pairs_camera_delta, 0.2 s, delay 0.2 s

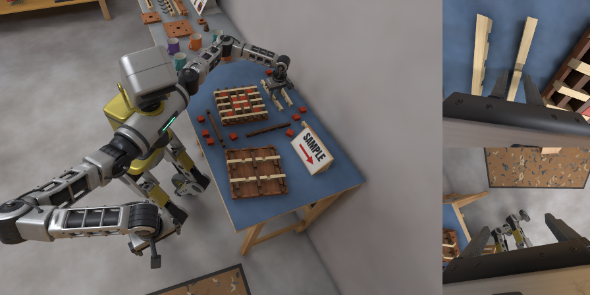R -186 280 760, -3 56 83, -86 41 -31, 110. L 280 -274 1357, -3 56 83, -93 28 -23, 32. Base. Camera 983, 3 -56 -83

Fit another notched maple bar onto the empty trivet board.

L: position x=+0 y=+0 z=+0 rotation rx=-0.2 ry=-0.2 rz=+0.1 grip=-32 | base forward=+0 left=+0 turn_left=+0.0
